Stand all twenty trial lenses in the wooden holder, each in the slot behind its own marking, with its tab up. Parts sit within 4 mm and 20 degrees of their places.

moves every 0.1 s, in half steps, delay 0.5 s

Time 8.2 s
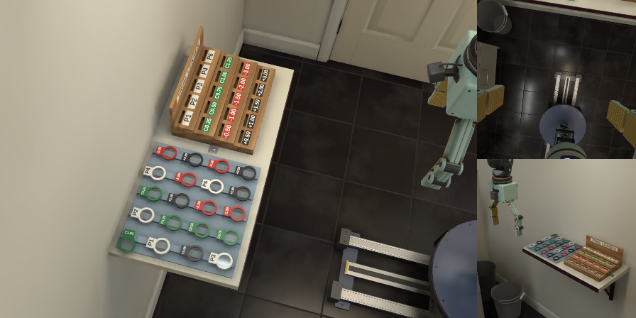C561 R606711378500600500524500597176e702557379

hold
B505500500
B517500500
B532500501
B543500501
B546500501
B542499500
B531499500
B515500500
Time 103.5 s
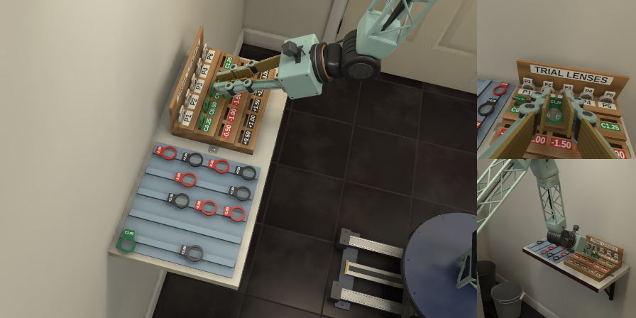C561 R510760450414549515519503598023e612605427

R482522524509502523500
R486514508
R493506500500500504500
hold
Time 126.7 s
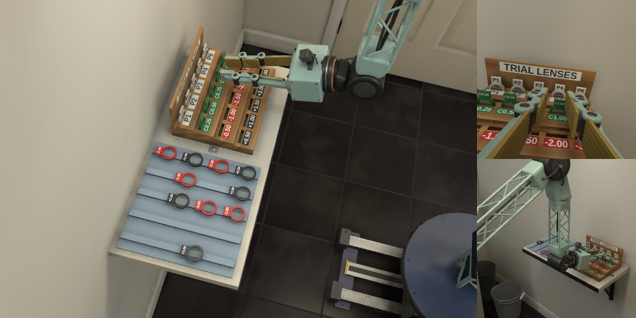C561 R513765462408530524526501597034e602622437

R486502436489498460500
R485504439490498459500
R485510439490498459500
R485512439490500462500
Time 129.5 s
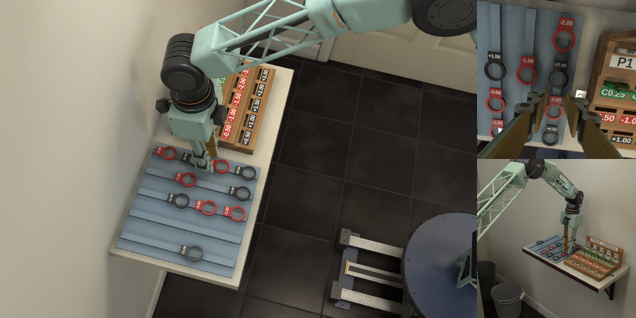C561 R499781406514599496526500597034e586633399

R500498500500500500500
hold
hold
hold
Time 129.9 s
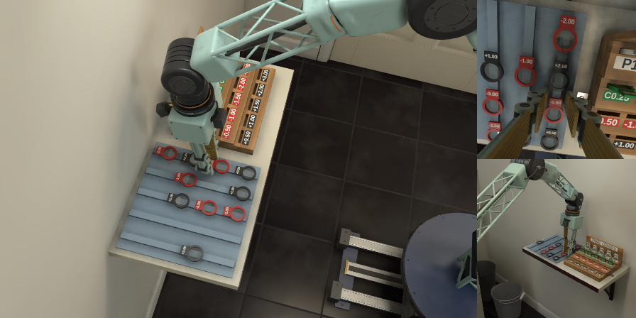C561 R499783405514599496525500597034e586634399

hold
hold
R502494499501500509500
R504486500502500520500
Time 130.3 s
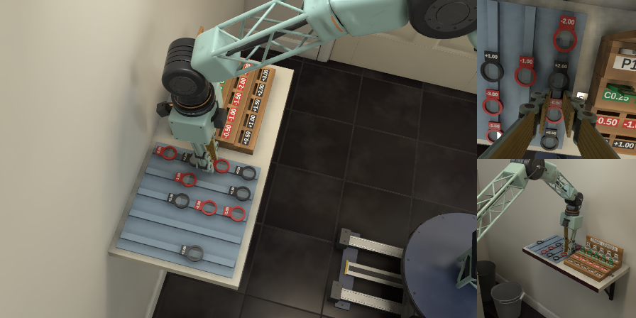C561 R499783406513599496525500597023e586634399

R510476501504500530500
R509472504502500536500
R513466506503502537500
R515468510505502536500
R516470512505502536500
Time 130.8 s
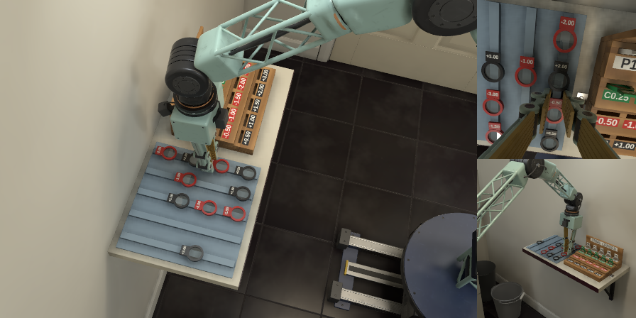C561 R499782405509600497525501597023e587632399

R514472513507502535500
R515474514507502535500
R516476516507502535500
R516478519509502536500
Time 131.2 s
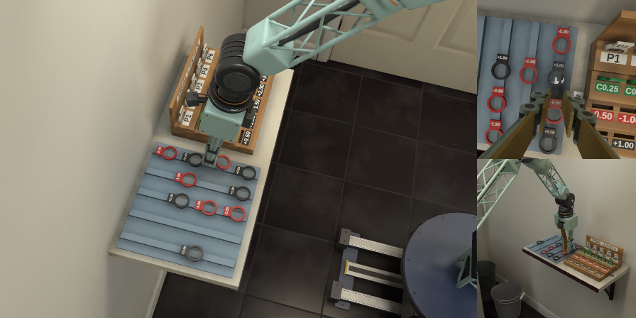C561 R501776406482598499525505597023e599613399

R516480519509502536500
R518484527509502536500
R515486526509502536500
R514488524511504535500
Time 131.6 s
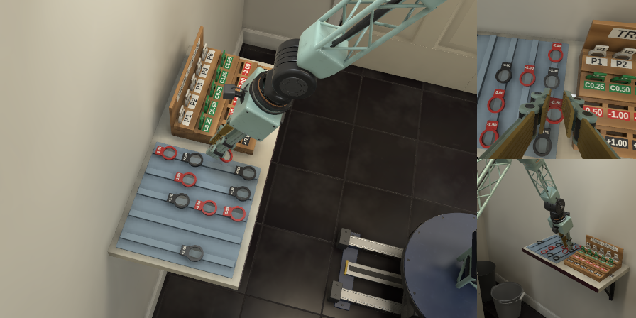C561 R505770409456590504524508597023e610600398

R512490525513504534500
R511492526514504536500
R509496527515504538500
R504502527515504538500
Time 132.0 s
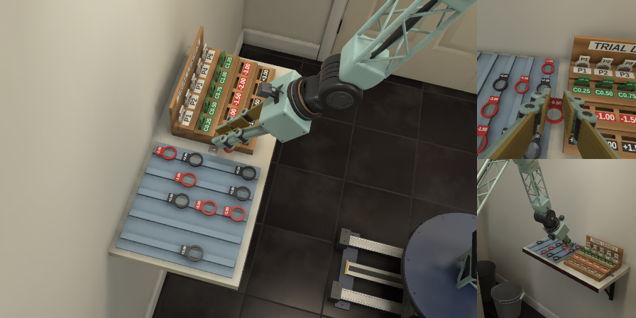C561 R509766414433574510523508597023e614596399

R501506530515504538500
R495514526516504539500
R490518519516504539500
R489520513513502534500
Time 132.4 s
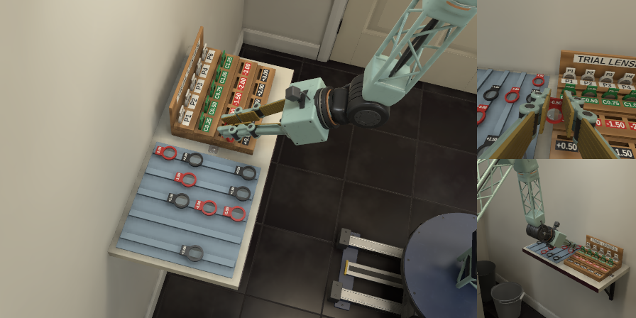C561 R512763419417554517523506597023e610601401

R491518508510502524500
R492510502506500515500
hold
R500504500
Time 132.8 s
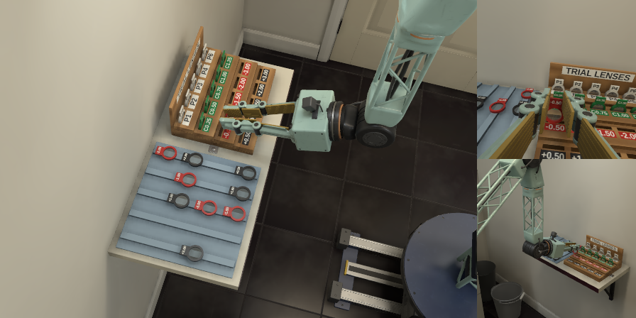C561 R512764425407529523524502597023e596618405

hold
hold
hold
R498500501
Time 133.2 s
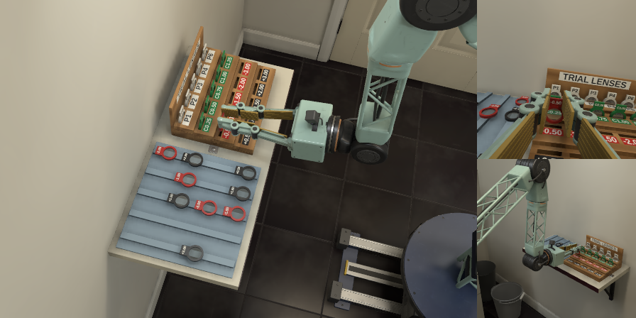C561 R511767426404514525525500597023e585636406

hold
R498500501
hold
hold
hold
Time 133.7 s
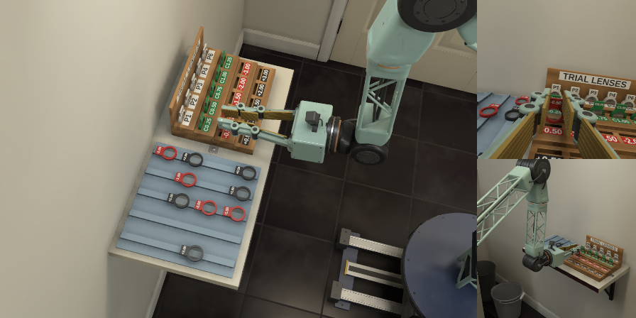C561 R511767426404514525525500597023e585638406

R499506498
R499514498
R500518500
R500520500
R500522500
R500522500
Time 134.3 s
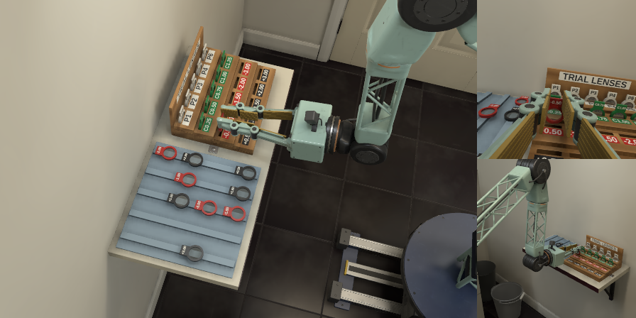C561 R511767426404514525525500597023e585637406

R500514500
R500506500
hold
hold
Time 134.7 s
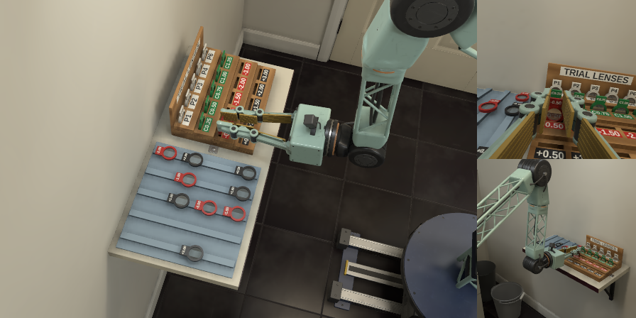C561 R511771426404514525525500597023e583641406

R500502500499500498511
hold
hold
hold
R506494499498500497500
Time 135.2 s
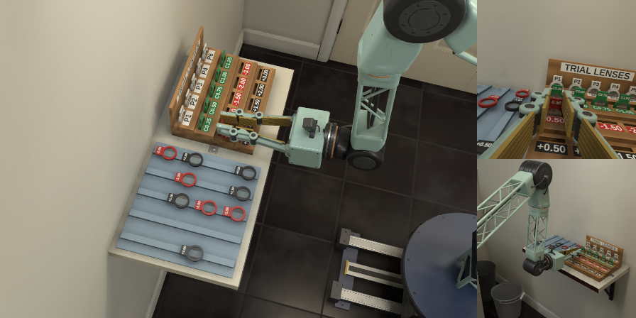C561 R511773426404513525525500597023e581645406

R516486495495500487500
R520474491491500480500
R516464484488498475500
R504460479487496470500
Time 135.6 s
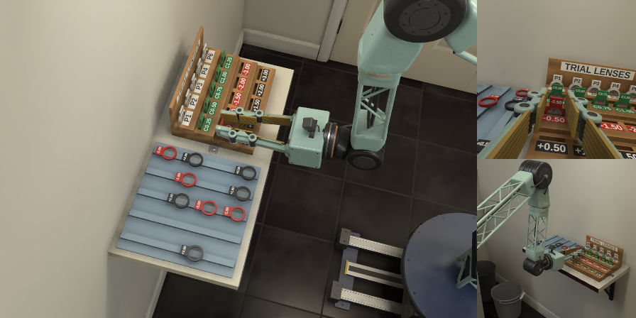C561 R511774426404514525525500597034e582644407

R483464475486496469500
R461474469485494467500
R446486467486494464500
R442492469488494463500
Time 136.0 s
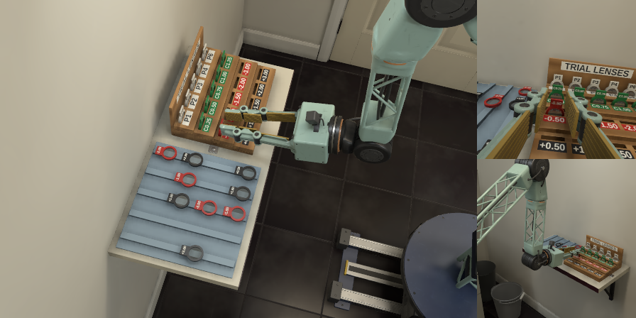C561 R514770424406524523525502597034e586634406

R441498470488494463500
R439504475488494463500
R437510479490494462500
R437516483492494463500
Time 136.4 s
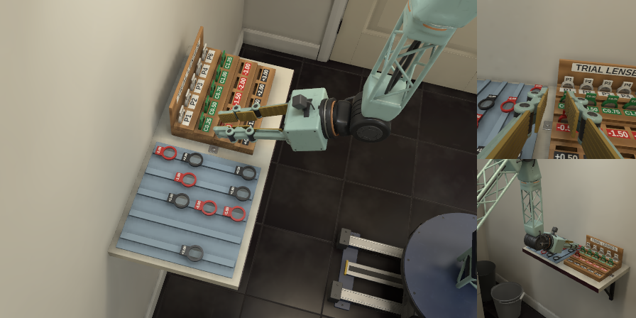C561 R508763419412545517522506597034e601611402

R439520487495496464500
R438526490495496464500
R439532494496498465500
R441534502499500466500
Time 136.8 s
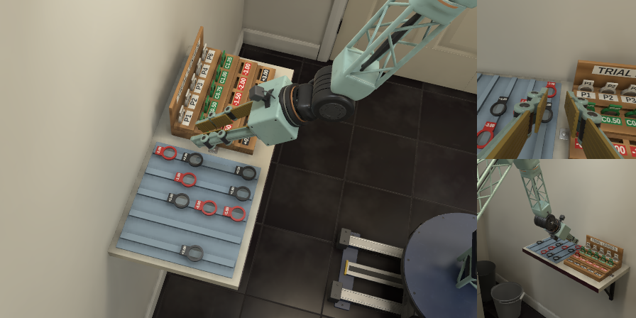C561 R495764412427567510521508597034e609602399

R447534505499502466500
R457532514498502469500
R470524515500502477500
R481518511503502485500
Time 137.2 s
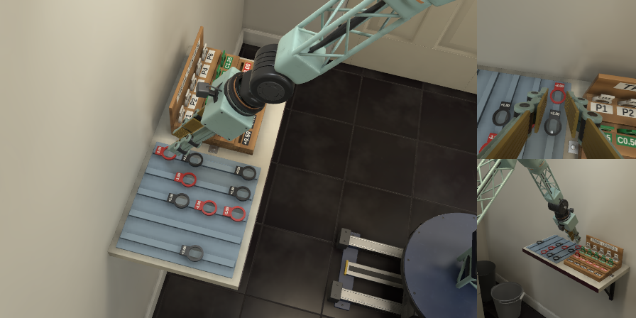C561 R481769410448585505520507598034e604607398

R492508507501502495500
R499504503500500500500
R503500501
hold
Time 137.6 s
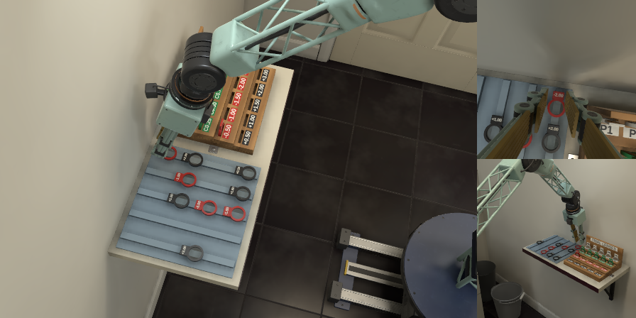C561 R470775412472596504523502597034e592624399

hold
hold
hold
R502500499
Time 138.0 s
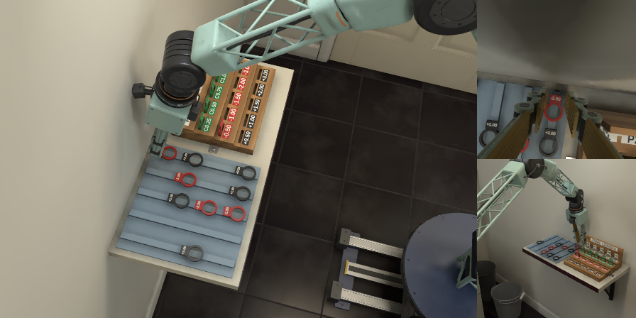C561 R469777413478597505523500597034e587632400

hold
hold
hold
R497510502500502500500
R494522501
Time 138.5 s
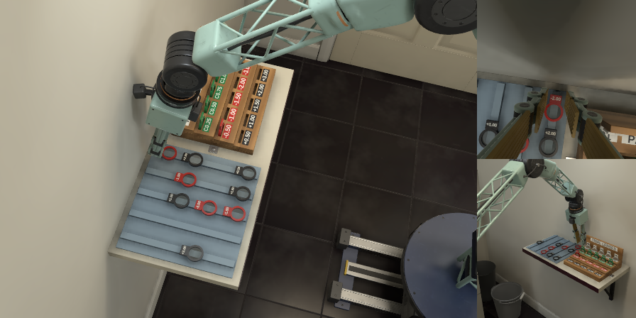C561 R469777413477597505523500597034e587631399

R494526501500502500500
R496520500
R497512502
R498510501500502500500
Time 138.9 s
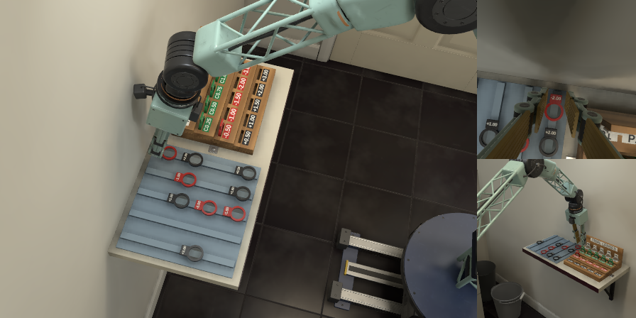C561 R469777413477597505523500597034e587631399

R500504500
hold
R500500500500500500479
hold
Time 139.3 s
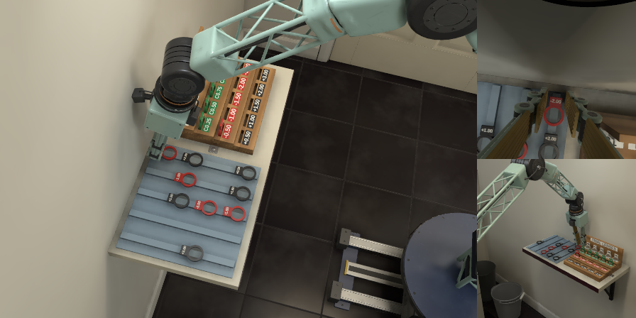C561 R468781413477597505525500597034e585635400

hold
hold
hold
hold
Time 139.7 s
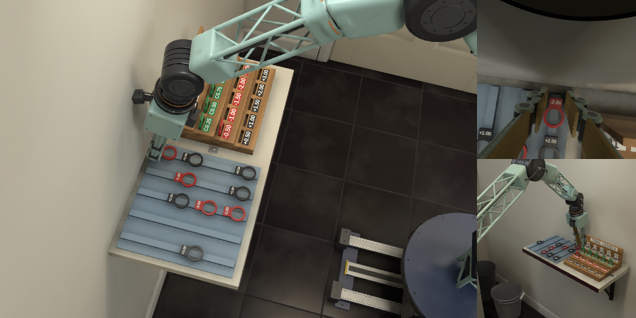C561 R467782414477597506526500597034e585636400

hold
hold
R510482494502496508500
R524462490504494519500
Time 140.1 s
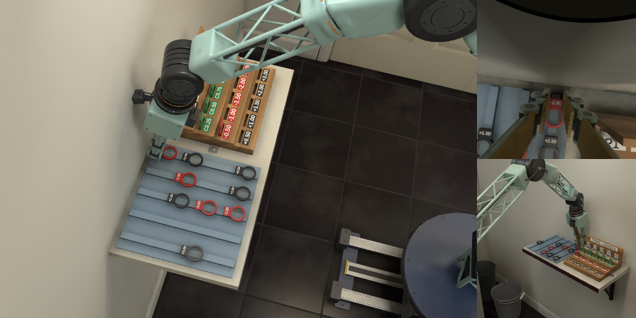C561 R467782414478597506526500597023e585636400

R540440489503492526500
R551434491503492529500
R561430501503492529500
R570430513504492530500
R574438524504494530500
R578448535504498530500
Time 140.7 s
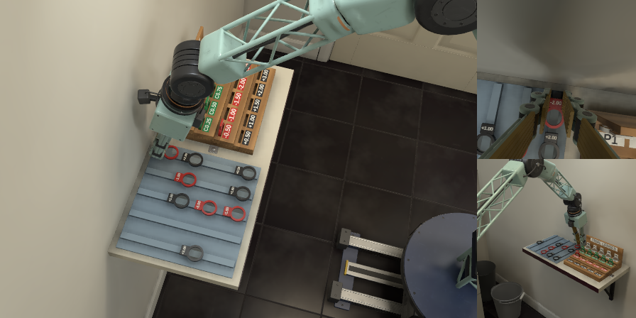C561 R470779413471595506523501597022e589628399

R579458544504500530500
R575468553506500531500
R571478563506502531500
R570484568506504534500
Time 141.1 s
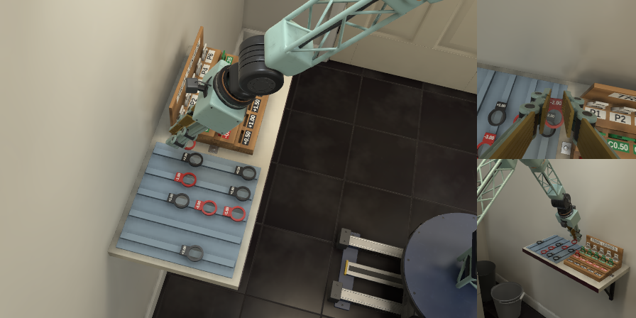C561 R483764412448585507517503599022e606605399

R567494575506506534500
R561504580507508533500
R554514584508508534500
R546522587508510534500
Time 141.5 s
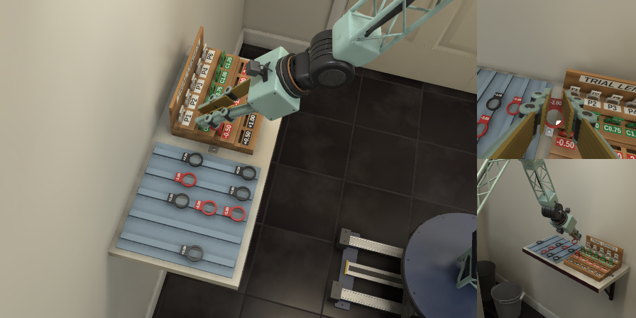C561 R500754421428569508514503599022e618593405

R530532587508510534500
R516542583510510533500
R498548573510510533500
R482546557510508533500
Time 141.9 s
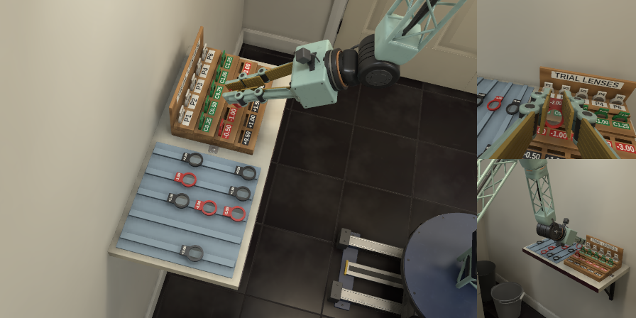C561 R515751437414550513517503599022e618596417

R474546543511506531500
R473542529510504524500
R474532520508502521500
R484518509
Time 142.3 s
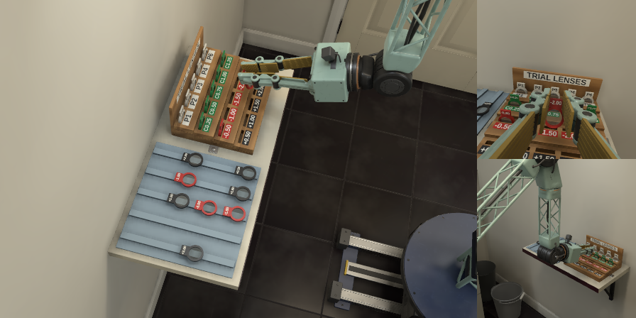C561 R523757454406528520522502598022e607615435

hold
hold
hold
hold
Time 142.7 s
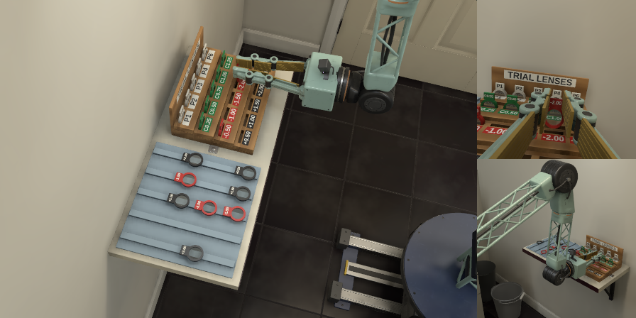C561 R519765463403507524525501597022e594641446

R499502503500500500504
R501508502
R502512499
R503512498
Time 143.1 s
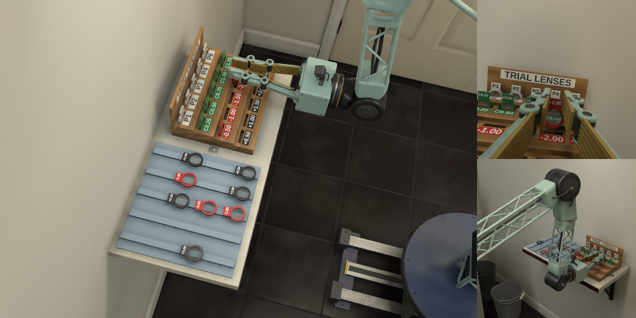C561 R517767464403501525525500597022e591648447

R504512500
R506510499500500496500
R506508499499500494500
R510512497497500490500
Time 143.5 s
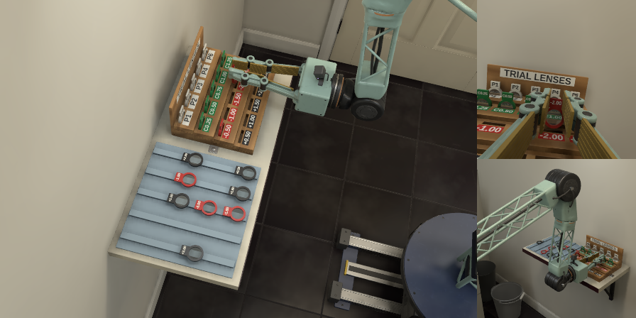C561 R517768465403502525525500597023e591649447

R514516496497500490500
R514516496498500489500
R510514497498500489500
hold
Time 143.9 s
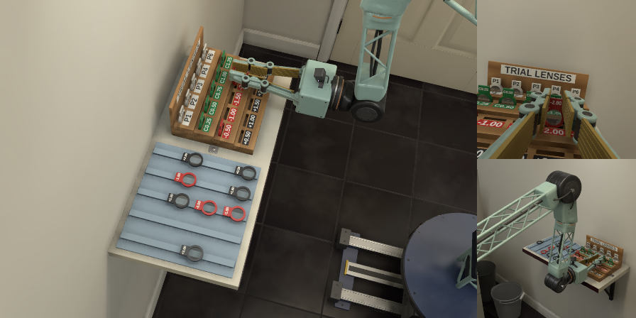C561 R518770464403502525525500597023e590651447

hold
R503502501
hold
R503502501499500498511
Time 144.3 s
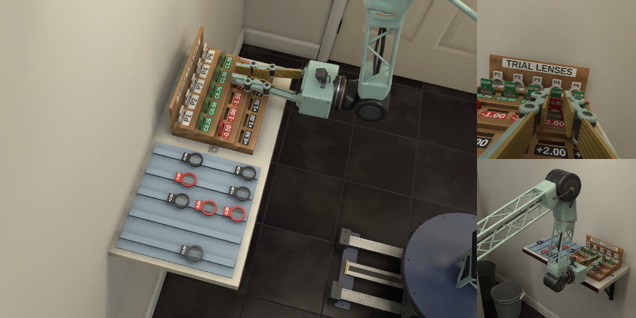C561 R520773464403508525525500597023e591649447

hold
hold
hold
R502496499499500498500
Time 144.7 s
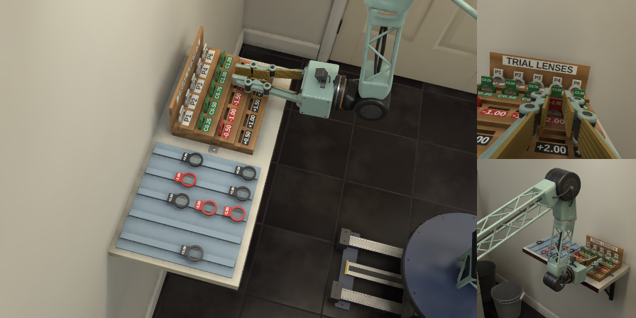C561 R520773464404509525525500597023e592648447

R513488495497500490500
R526476489494502482500
R531466482492502475500
R529462474490500471500
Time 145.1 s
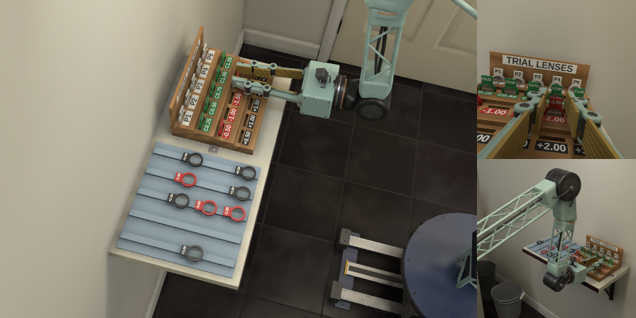C561 R520774464404510525525500597034e592648447

R520460463491498468500
R499464447491496468500
R481470435492494466500
R467478431491494464500
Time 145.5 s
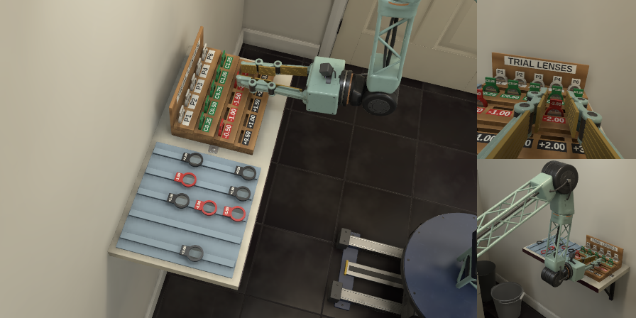C561 R524770462405518525526501597034e595640445

R459486429489494460500
R454494429490494459500
R453498430491494461500
R451502431490496462500
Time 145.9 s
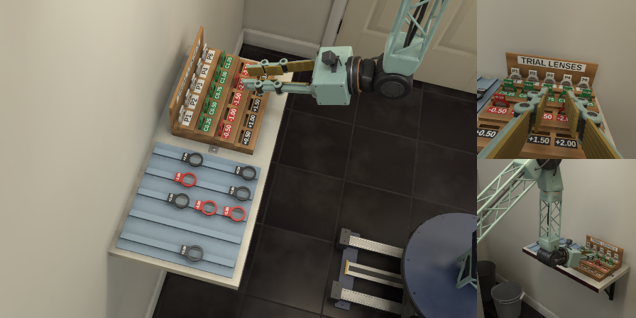C561 R526762453410539521524501597034e607614434

R449506432490498462500
R448508435491498461500
R448512435492498463500
R447516436492498463500
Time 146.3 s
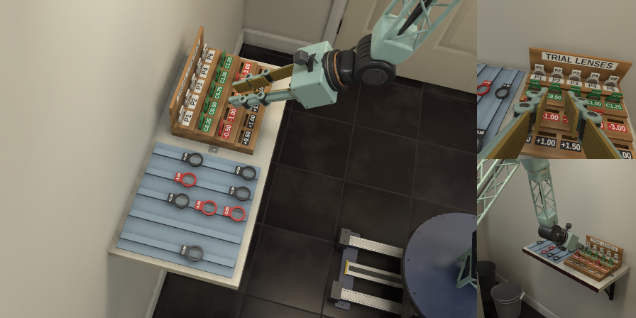C561 R517760438423562515520502598034e617597417

R447520436493500465500
R446524432493500465500
R447526433492502466500
R447530441493502467500
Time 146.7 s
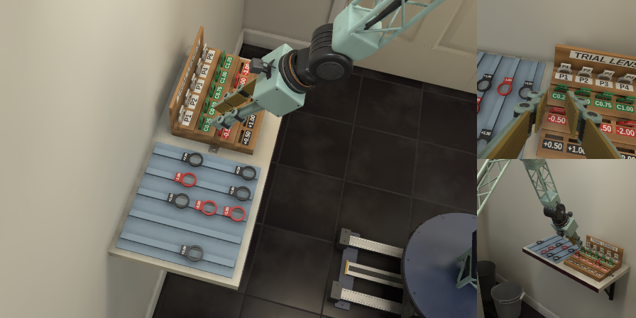C561 R505761423443582509520503598034e618593406

R447534445493502467500
R453536455494502469500
R461536465493504472500
R474534478494504478500
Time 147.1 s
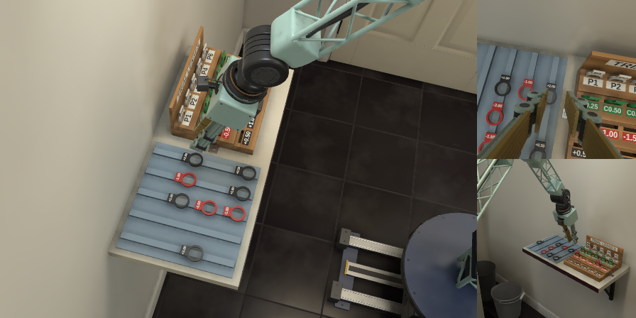C561 R493765409468595505521502598034e608603398

R483530491495502484500
R492518498496502493500
R498508501
hold
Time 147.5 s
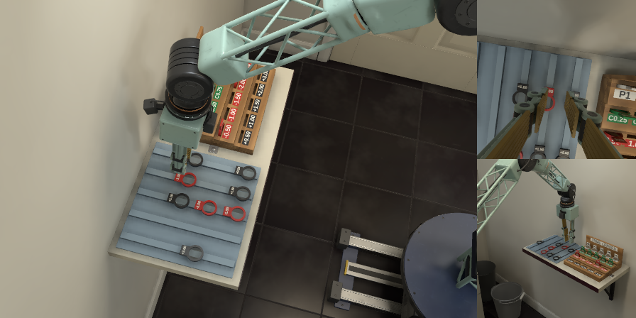C561 R482772398494600501523500597034e591624393

hold
hold
hold
R500512500
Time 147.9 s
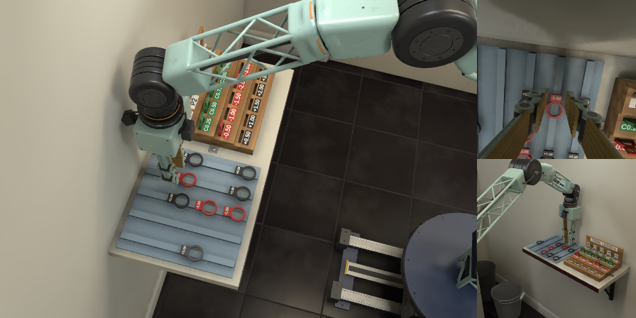C561 R479776395506600499525500597034e581642392

R500524500
R499528498501500497500
R500520500
R500514500
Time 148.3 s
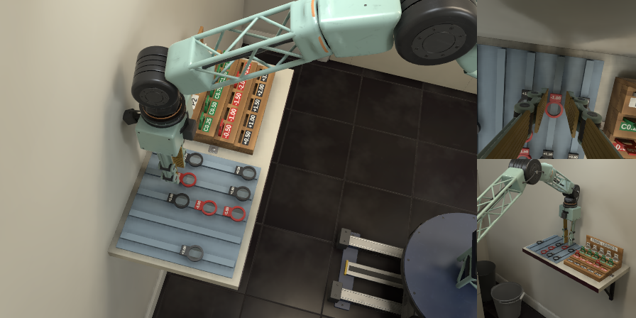C561 R479776396505600498526500597034e582641392

R500510500
hold
hold
R501500502500498500479
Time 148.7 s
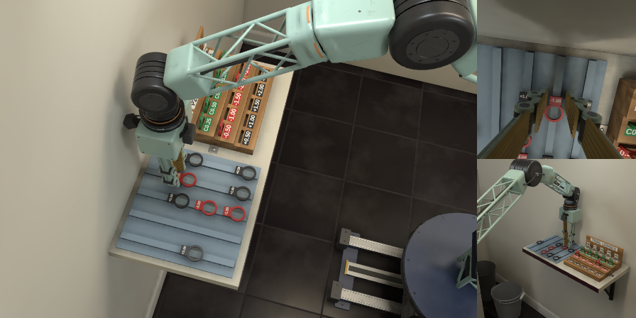C561 R479781395506600499526500597034e580644392

hold
R500500500
hold
hold
